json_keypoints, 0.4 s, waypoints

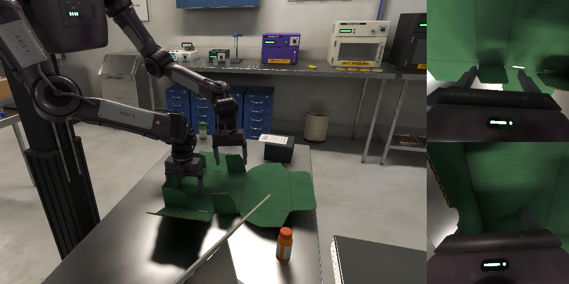R 423 -25 14, 2 0 -100, 100 4 2, 94. L 546 139 56, 12 0 -99, -99 -5 -12, 92. Base. Camera 719 -722 544, -24 87 -42, 96 26 -1
{"right": {"points": [421.3, -25.0, 133.9, 366.1, -27.5, 12.9, 480.4, -22.6, 14.8]}, "left": {"points": [532.0, 138.5, 175.3, 490.5, 135.9, 49.5, 602.0, 141.5, 62.8]}, "base": [0.0, 0.0, 0.000]}

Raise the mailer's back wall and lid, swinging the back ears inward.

{"right": {"points": [424.6, -26.3, 123.4, 364.0, -29.3, 5.0, 478.9, -23.8, 1.9]}, "left": {"points": [495.5, 137.6, 209.3, 443.6, 135.1, 88.2, 552.7, 140.6, 90.5]}, "base": [-0.1, 0.0, 0.000]}
